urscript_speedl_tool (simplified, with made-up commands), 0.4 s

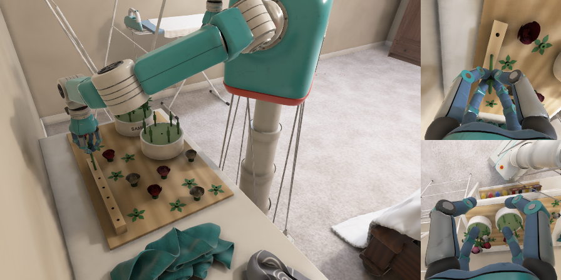R 22 350 1139, 0 100 1, -37 1 -93, 60, tips 0 -37 123, 36 0 123, 0 36 123, -36 0 123. L -372 581 752, 0 100 0, -3 0 100, 7, tips 0 10 123, 10 0 123, 0 -10 124, -10 0 123. Base. Camera 723, 2 58 82, 100 -4 0

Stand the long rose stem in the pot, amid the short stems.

right: speedl(in_tool([0.000, 0.000, 0.000, 0.00, 0.00, 0.00]), a=5)
right: rq_move(134)
right: set_thumb([0.000, 0.000, 0.000])
right: set_index([0.000, 0.000, 0.000])
right: set_middle([0.000, 0.000, 0.000])
right: set_ring([0.000, 0.000, 0.000])
left: speedl(in_tool([-0.001, -0.002, -0.057, 0.00, 0.00, 0.00]), a=5)
left: rq_move(255)
left: set_thumb([0.000, 0.000, 0.000])
left: set_index([0.000, 0.000, 0.000])
left: set_middle([0.000, 0.000, 0.000])
left: set_ring([0.000, 0.000, 0.000])
set_base([0.000, 0.000, 0.000])
